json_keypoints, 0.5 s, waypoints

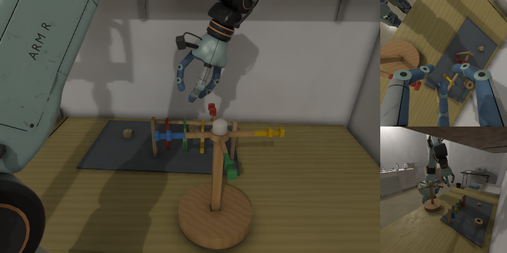R 358 -341 284, 11 37 -92, 97 -23 2, 44, tips 0 -30 147, 26 15 147, -26 15 147. Base. Camera -265 -177 550, 84 -21 -50, -25 -97 0
{"arm": {"points": [344.9, -385.6, 394.9, 327.1, -334.0, 283.5, 388.9, -348.5, 284.9], "thumb": [0.0, -29.7, 146.7], "index": [25.9, 14.7, 146.9], "middle": [-25.8, 14.8, 146.7]}, "base": [0.0, 0.0, 0.000]}

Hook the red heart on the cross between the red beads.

{"arm": {"points": [449.1, -385.2, 265.7, 444.3, -312.2, 165.4, 504.2, -307.2, 186.4], "thumb": [0.0, -29.9, 146.7], "index": [25.7, 14.3, 146.9], "middle": [-25.5, 14.9, 146.9]}}
